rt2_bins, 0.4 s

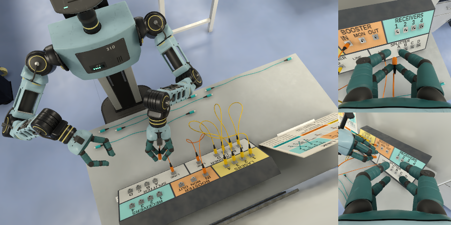R 526 -107 299, 66 56 -50, 64 -76 0, 19, tips 19 -17 131, 19 18 131, -19 18 131, -19 -18 131. L 567 63 228, 58 -23 -78, -30 -95 6, 14, tips 19 15 131, 19 -15 131, -19 -10 129, -19 10 130. Base. Camera 768 46 1075, -37 12 -92, 38 93 -3

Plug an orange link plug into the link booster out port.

0 128 128 128 128 128 128 212 128 128 128 128 128 128 128 128 128 128 128 128 175 141 100 139 150 165 224 128 128 128 128 128 128 128 128 128 128 128 128 128 128 128
